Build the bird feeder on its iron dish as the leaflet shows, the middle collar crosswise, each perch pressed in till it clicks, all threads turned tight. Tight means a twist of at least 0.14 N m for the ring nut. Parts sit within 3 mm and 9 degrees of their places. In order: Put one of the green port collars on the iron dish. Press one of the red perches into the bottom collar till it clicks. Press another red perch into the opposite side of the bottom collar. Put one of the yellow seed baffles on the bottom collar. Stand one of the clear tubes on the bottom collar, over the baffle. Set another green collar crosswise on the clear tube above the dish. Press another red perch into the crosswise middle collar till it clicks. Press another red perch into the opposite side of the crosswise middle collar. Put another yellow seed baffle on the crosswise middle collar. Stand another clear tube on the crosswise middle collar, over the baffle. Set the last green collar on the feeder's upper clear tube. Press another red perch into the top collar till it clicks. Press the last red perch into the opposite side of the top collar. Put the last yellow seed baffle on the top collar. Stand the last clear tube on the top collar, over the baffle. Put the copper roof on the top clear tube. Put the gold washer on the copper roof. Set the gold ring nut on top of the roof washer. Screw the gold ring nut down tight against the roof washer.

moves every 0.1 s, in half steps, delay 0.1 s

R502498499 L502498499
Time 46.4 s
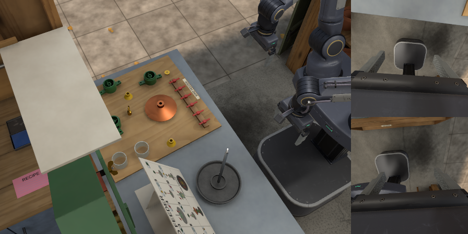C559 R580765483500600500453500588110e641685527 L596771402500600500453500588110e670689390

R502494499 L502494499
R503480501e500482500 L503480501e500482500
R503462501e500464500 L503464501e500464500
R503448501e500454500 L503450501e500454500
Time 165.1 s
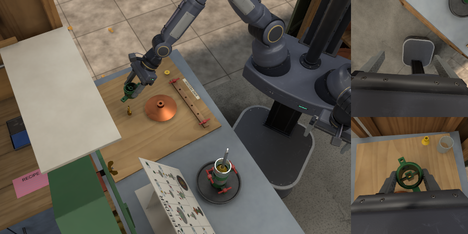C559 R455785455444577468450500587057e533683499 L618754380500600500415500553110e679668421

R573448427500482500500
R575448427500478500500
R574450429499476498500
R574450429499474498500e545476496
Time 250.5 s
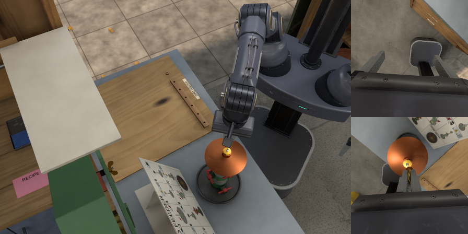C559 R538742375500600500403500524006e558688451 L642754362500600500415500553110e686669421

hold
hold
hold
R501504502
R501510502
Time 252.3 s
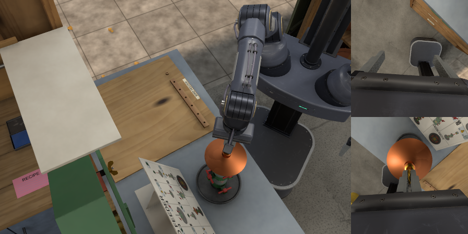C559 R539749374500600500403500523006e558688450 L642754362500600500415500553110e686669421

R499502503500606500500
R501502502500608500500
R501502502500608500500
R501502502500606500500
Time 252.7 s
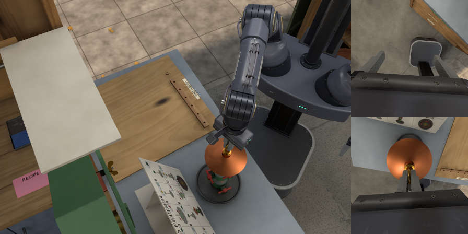C559 R539749374500600500439500579006e561688450 L642754362500600500415500553110e686669421

R501502502500608500500
R501502502500610500500
R501502502500608500500
R501502502500608500539
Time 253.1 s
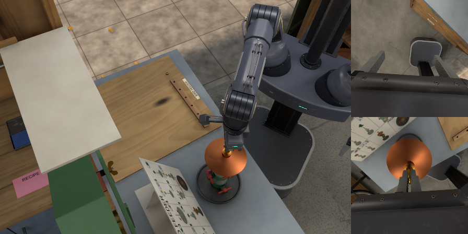C559 R539749374500600500511500599006e565687449 L642754362500600500415500553110e686669421

R501502502500608500500
R500502500500592500500
R500502500500516500500
R501500502498432501500
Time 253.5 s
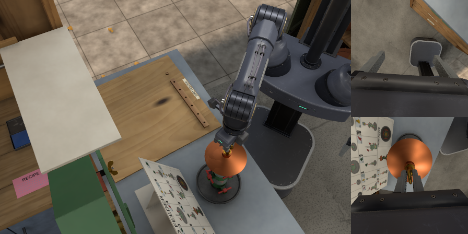C559 R539749374500600500575500567020e568688447 L642754362500600500415500553110e686669421

R500496504498384501500
R500496504500374500500
R501498504500374500500
R501500502500376500500
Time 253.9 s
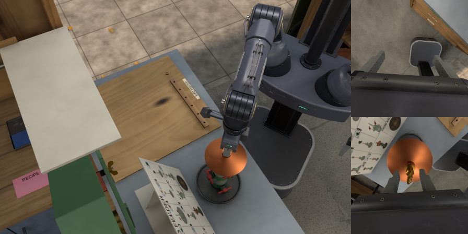C559 R539749374500600500519500598045e565687448 L642754362500600500415500553110e686669421

R501498504500374500500
R499498503500378500500
R500498504500376500500
R499500503500376500460
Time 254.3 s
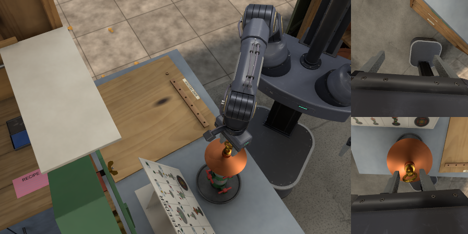C559 R539749374500600500435500576045e561688450 L642754362500600500415500553110e686669421

R501498502500376500460
R501498502500376500460
R501500504498376501461
R500500504498382501500
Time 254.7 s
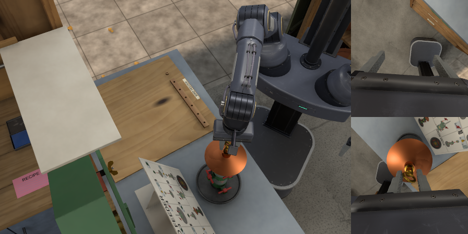C559 R539749374500600500400500497025e557689451 L642754362500600500415500553110e686669421

R498500505500426500500
R497500503500470500500
hold
hold
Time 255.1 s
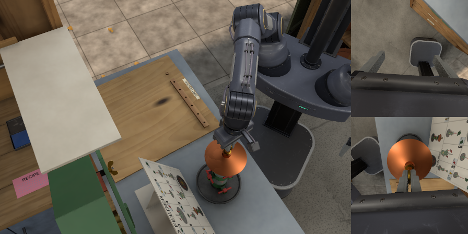C559 R539749374500600500417500444006e554690452 L642754362500600500415500553110e686669421

hold
hold
R497502503500552500500
R497502503500600500500
R498502505500624500500
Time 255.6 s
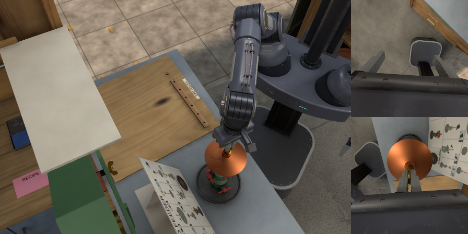C559 R539749374500600499407500463006e555689451 L642754362500600500415500553110e686669421

R500502504502628499500
R500502504502630499500
R500502504500630500500
R500502504502628499500
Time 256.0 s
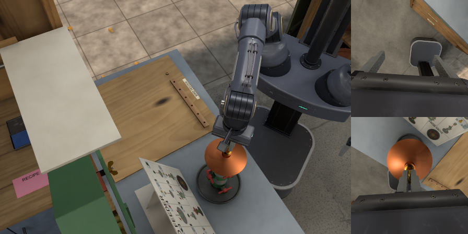C559 R539749374500600499414500550006e559688451 L642754362500600500415500553110e686669421

R501502504501626497500
R501502504500626500500
R501502504499626498500
R503502501499626498500
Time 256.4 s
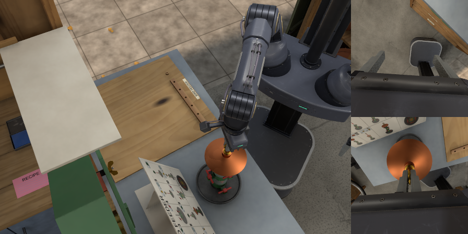C559 R539749374499600500485500599006e563687449 L642754362500600500415500553110e686669421

R503500501499626498539
R503500501499628498500
R502500499499610498500
R502500499499526498500
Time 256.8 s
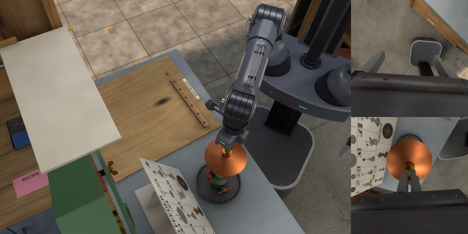C559 R539749375500600500568500574006e567687448 L642754362500600500415500553110e686669421

R502500499497436499500
R499500503498388501500
R500498504500376500500
R501498504500374500500
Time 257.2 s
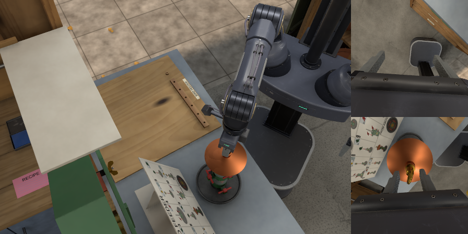C559 R539750374500600500530500595045e566687448 L642754362500600500415500553110e686669421

R499498503500374500500
R499498503500378500500
R499498503500376500500
R501500504500374500500
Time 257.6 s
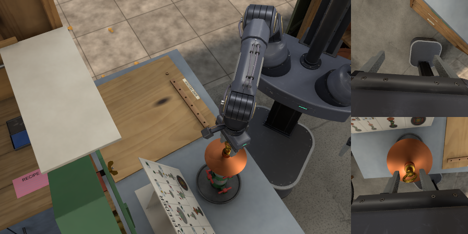C559 R539749374500600500444500583045e562688449 L642754362500600500415500553110e686669421

R501500504498376501460
R501498504498376501460
R499498503500376500460
R501500502500376500464
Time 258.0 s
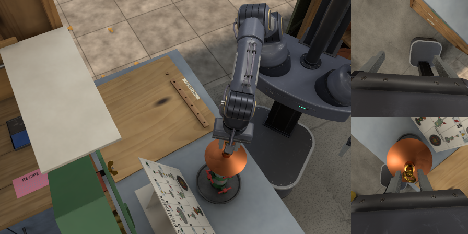C559 R539749374500600499400500508029e558688451 L642754362500600500415500553110e686669421

R499500503501392502500
R499502503500474500500
R499502503500564500500
R499502503500614500500
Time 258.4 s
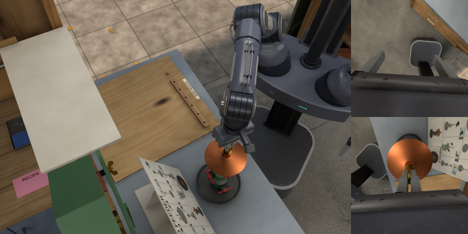C559 R539749374501600500406500465006e555689451 L642754362500600500415500553110e686669421

R499502503500624500500
R499502503500628500500
R500502504500628500500
R500502504502628499500
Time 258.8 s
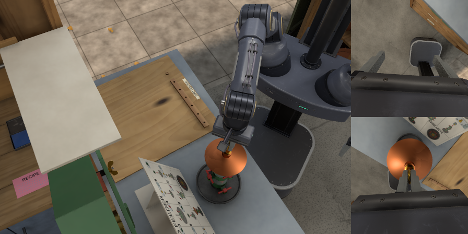C559 R539749374500600499413500549006e559688451 L642754362500600500415500553110e686669421

R501502504501630497500
R501502502499626498500
R501502502499626498500
R501502502499626498500
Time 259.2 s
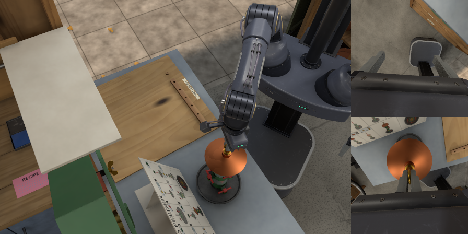C559 R539749374500600500484500599006e563687449 L642754362500600500415500553110e686669421

R501502502499628498539
R501502502499628498500
R500502500499612498500
R500502500499528498500
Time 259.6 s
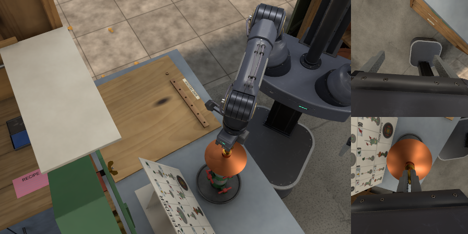C559 R539749374500600500567500574013e567687448 L642754362500600500415500553110e686669421

R501498502500438500500
R501496504498388501500
R501498504498376501500
R500498504500376500500
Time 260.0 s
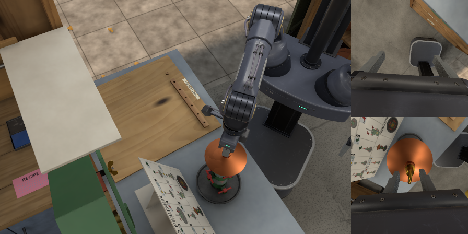C559 R539750374500600500530500595045e566687448 L642754362500600500415500553110e686669421

R499498503500374500500
R501498502500376500500
R501498502500374500500
R501498502500374500500
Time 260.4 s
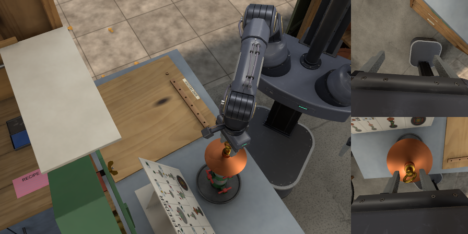C559 R539750374500600500444500583045e562688450 L642754362500600500415500553110e686669421

R499498503500374500460
R500500504500376500460
R501500504500374500460
R501500504500376500461
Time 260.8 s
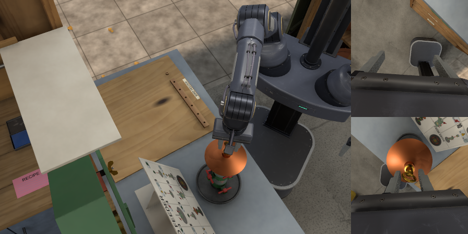C559 R539750374500600500400500508032e557689451 L642754362500600500415500553110e686669421

R499498503498382501500
R499500503500424500500
R499502503500470500500
hold
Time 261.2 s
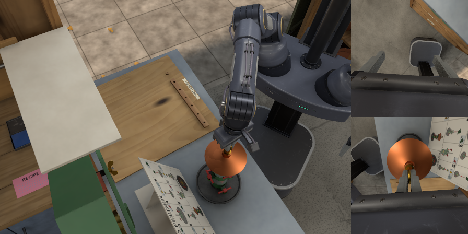C559 R539749374500600500417500444006e554690451 L642754362500600500415500553110e686669421

hold
hold
hold
R499502503500552500500
R499502503500600500500
